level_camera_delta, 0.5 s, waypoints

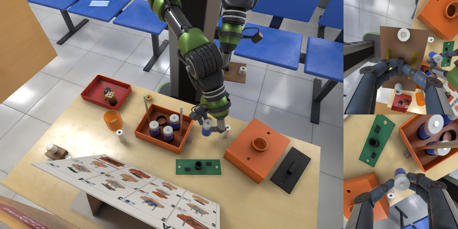R 110 589 367, -3 100 5, -61 -6 79, 24, tips 0 -20 144, 12 21 146, -12 21 147. L 155 468 511, 1 100 4, -24 4 -97, 5, tips 0 11 143, 12 -12 145, -12 -11 145. Base. Camera 693, -1 82 57, 100 2 0

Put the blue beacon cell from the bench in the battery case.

R438361529500503500485t500521491i500481493m500480492 L500499500500500500495t500476488i500524486m500524486 B500500500
